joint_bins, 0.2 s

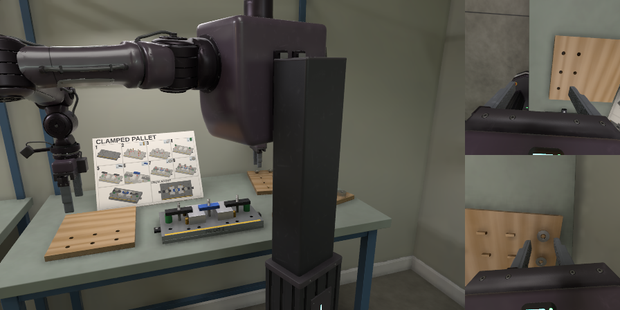R joints 82 40 -127 45 -54 24 -143, 559 -461 68, -1 0 -100, 92 -38 -1, 42. L joints 99 90 -111 117 -79 -6 2, 346 410 195, 0 0 -100, 91 -40 0, 102. Torso joints 888. Base. Camera -537 547 525, 76 -59 -27, -62 -79 -2

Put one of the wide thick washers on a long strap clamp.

116 119 127 112 136 134 129 97 128 129 128 129 128 128 128 236 128 128 128 128
